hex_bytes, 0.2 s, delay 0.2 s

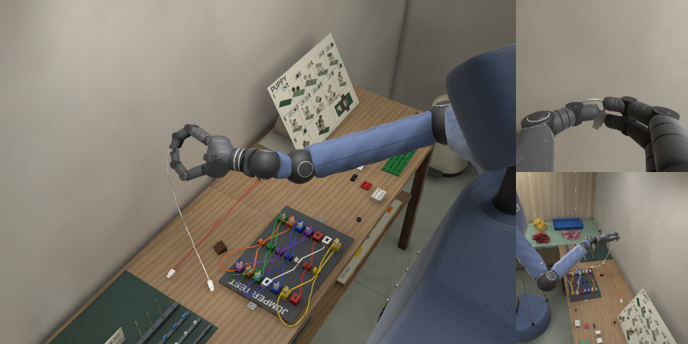R -237 1069 1197, -93 11 34, 16 -74 66, 5, tips 0 -15 158, 15 10 157, -15 15 161. Base. Camera 1445, -1 69 72, 100 1 0

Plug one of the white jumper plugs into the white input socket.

8028087FA800800800FFF800800800800800800800800800800800800
